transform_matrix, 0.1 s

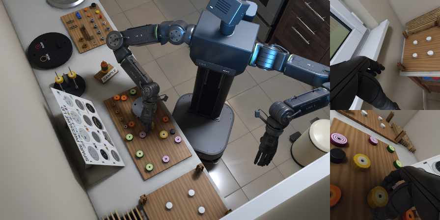R 397 -234 38, 0 0 -100, 99 16 0, 48, tips 13 8 105, 20 69 106, 5 69 105, -8 33 55, -18 33 50. L 482 278 316, 0 0 -100, -100 0 0, 81, tips 13 10 103, 18 -89 104, 3 -90 105, -11 -90 102, -24 -88 86. Base. Camera 1041 46 1515, -45 -14 -88, -33 94 2
right matrix: -0.163 0.987 -0.001 0.397 0.987 0.163 0.001 -0.234 0.002 0.000 -1.000 0.038; gripper: 0.048; thumb: 0.013 0.008 0.105; index: 0.020 0.069 0.106; middle: 0.005 0.069 0.105; ring: -0.008 0.033 0.055; little: -0.018 0.033 0.050
left matrix: 0.000 -1.000 -0.002 0.482 -1.000 0.000 0.001 0.278 -0.001 0.002 -1.000 0.316; gripper: 0.081; thumb: 0.013 0.010 0.103; index: 0.018 -0.089 0.104; middle: 0.003 -0.090 0.105; ring: -0.011 -0.090 0.102; little: -0.024 -0.088 0.086
base: 0.000 0.000 0.000

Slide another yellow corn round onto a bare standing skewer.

right matrix: -0.167 0.986 0.003 0.397 0.986 0.167 -0.001 -0.233 -0.001 0.003 -1.000 0.031; gripper: 0.035; thumb: 0.013 0.015 0.105; index: 0.020 0.062 0.106; middle: 0.005 0.064 0.105; ring: -0.009 0.033 0.054; little: -0.018 0.033 0.049
left matrix: 0.000 -1.000 -0.002 0.483 -1.000 0.000 0.001 0.278 -0.001 0.002 -1.000 0.316
